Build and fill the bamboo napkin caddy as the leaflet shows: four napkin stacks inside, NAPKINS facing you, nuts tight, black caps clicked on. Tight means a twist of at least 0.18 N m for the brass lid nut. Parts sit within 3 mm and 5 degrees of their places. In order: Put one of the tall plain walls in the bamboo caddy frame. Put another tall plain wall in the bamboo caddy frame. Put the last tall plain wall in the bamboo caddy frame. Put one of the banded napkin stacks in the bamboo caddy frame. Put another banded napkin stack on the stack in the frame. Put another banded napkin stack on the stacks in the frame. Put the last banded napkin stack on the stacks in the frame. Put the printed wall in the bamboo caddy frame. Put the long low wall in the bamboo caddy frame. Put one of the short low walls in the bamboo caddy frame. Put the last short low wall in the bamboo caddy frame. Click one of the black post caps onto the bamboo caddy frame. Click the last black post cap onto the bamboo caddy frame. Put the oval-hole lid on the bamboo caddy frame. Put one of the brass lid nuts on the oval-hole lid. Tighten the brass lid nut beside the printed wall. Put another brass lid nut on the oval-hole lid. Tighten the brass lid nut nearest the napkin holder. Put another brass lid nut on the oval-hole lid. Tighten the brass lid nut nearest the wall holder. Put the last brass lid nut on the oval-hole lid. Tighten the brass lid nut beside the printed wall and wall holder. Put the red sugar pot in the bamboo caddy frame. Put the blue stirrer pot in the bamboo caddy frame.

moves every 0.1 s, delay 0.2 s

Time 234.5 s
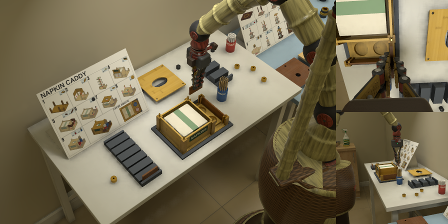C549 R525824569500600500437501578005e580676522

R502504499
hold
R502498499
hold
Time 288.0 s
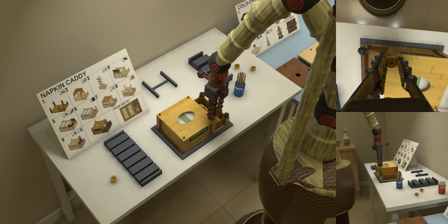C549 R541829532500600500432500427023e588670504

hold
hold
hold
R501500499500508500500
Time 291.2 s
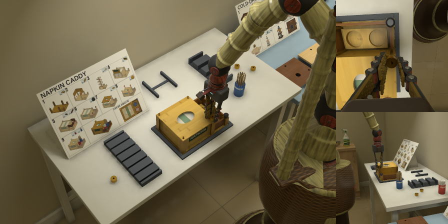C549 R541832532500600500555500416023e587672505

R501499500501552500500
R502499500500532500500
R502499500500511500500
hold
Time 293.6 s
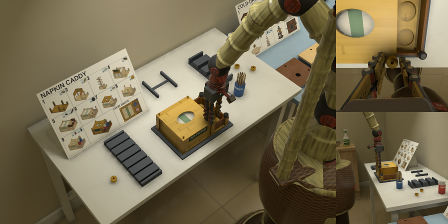C549 R541832532500600500568500574032e587673505

R501499500501449500500
R501498500500449500500
R501498500500448499500
R501498500501448500500
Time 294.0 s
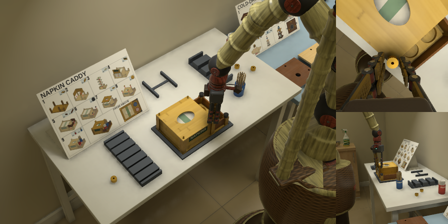C549 R541832532500600500497500600032e587673505

R501499499501448500500
R502498499500448500500
R501498499500448499500
R501498500500448500500
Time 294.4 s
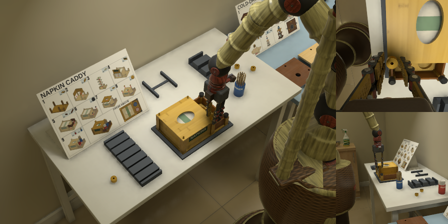C549 R541832532500600501427500569032e587673505

R501499499500452500500
R502499499501470500500
hold
hold
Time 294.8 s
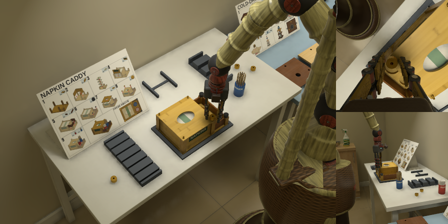C549 R541832532500600500400500500032e587673505

R501498500500500500500
hold
hold
hold
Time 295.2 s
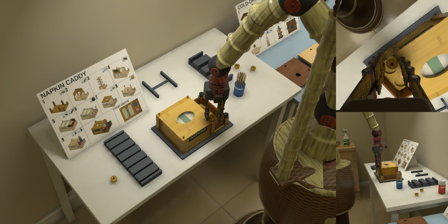C549 R541832532500600501400500490032e587673504

hold
hold
R502498500
hold
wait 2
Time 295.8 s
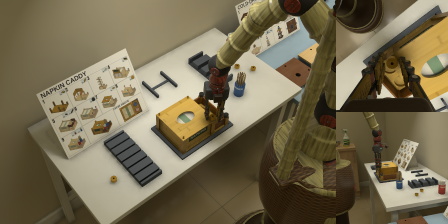C549 R542832532500600501400500490032e587673505

R501499499500500500481
hold
hold
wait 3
R502498500
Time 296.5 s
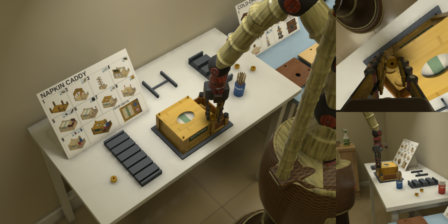C549 R541832532500600501400500490024e587673505

hold
R502498500500512501500
R502498500500533501500
R502498499500547501500
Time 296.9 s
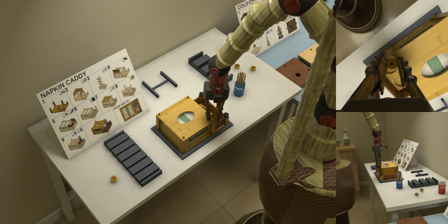C549 R541832532500600500400500492023e587673505

R502498499500552501500
R502498499500553501500
R502498499500553501500
R502498499500553501500
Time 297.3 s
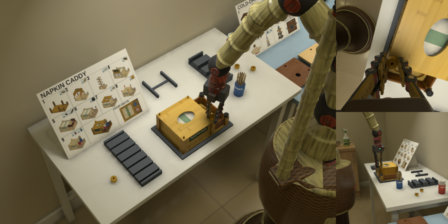C549 R542832532501600500418500558023e587673505

R502498499500553501500
R502498499500553501500
R502498499500553501500
R502498499500553501500
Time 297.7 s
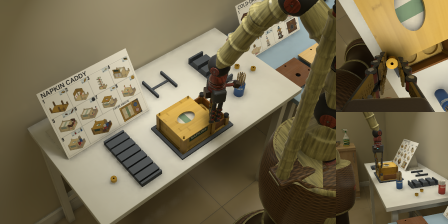C549 R542832532501600500484500599023e587673505

R502498499500553501500
R502498499500553501500
R502498499500552501500
R501498498500552501500
